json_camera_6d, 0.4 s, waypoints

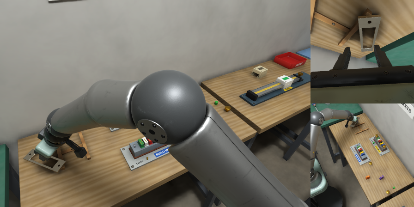R -358 158 679, -52 49 70, -33 64 -69, 53. Camera 632, 3 -77 -64
{"arm": {"position": [-0.358, 0.158, 0.679], "rotation": [0.784, 0.596, 0.175, -0.332, 0.640, -0.693], "gripper": 0.053}}

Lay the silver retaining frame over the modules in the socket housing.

{"arm": {"position": [-0.390, 0.177, 0.686], "rotation": [0.773, 0.614, 0.157, -0.369, 0.637, -0.677], "gripper": 0.053}}
